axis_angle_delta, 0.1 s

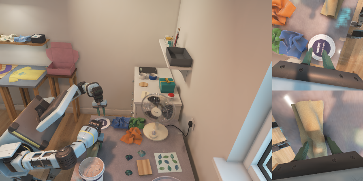R 520 11 17, -6 0 -100, 100 0 -6, 62. L 521 272 117, 17 -13 -98, -99 1 -17, 32. Base. Camera 786 -988 1129, 0 86 -52, 100 3 6

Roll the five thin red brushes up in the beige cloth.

right position: 0.0 0.0 -0.2; rotation: -0.28 0.96 -0.06 0.5
left position: 0.0 0.0 0.0
base: 0.0 0.0 0.0
